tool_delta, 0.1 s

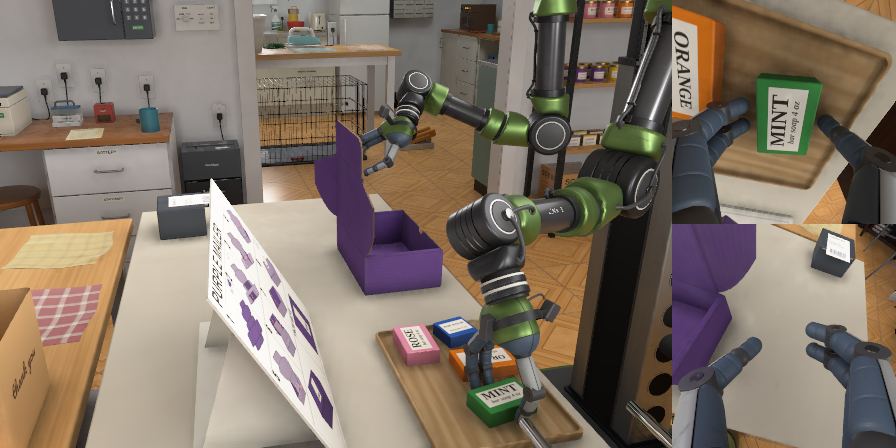R 59 383 1406, -75 61 -25, -50 -27 82, 44, tips 0 -32 146, 12 30 147, -12 30 147. L 221 518 689, 0 100 0, 39 0 -92, 69, tips 0 43 145, 12 -42 146, -12 -42 146. Base. Camera 545, 0 36 93, 100 1 0

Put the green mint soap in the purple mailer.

R500500500500500500501t500500500i500499500m500499500 L500500500500500500483t500488500i500512500m500512500 B500500500
